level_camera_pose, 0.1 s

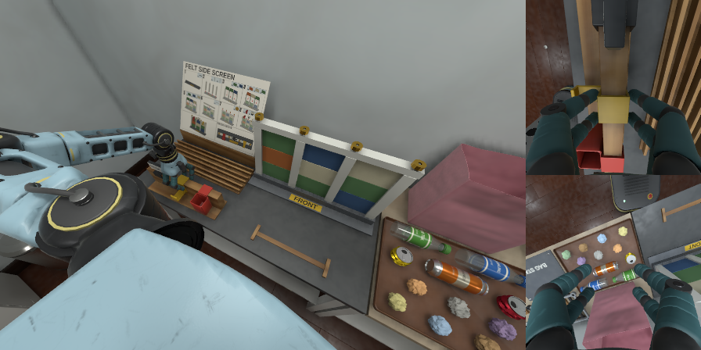R 456 303 47, 0 100 1, -68 0 74, 55, tips 19 -36 131, 19 35 131, -19 36 131, -19 -36 131. L -309 579 425, 0 100 0, 42 0 91, 37, tips 19 27 131, 19 -26 131, -19 -26 131, -19 26 131. Base. Head 39 52. Camera 663, 0 79 62, 100 0 0
R614576262500600501432500574055t500500500i500500500m500500500r500500500 L423645356500600500542500591037t500500500i500500500m500500500r500500500 B500500500 E500500

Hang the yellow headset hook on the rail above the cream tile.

R614576262500600501432500574056 L423645356500600500542500591020t500492498i500512497m500512497r500488497
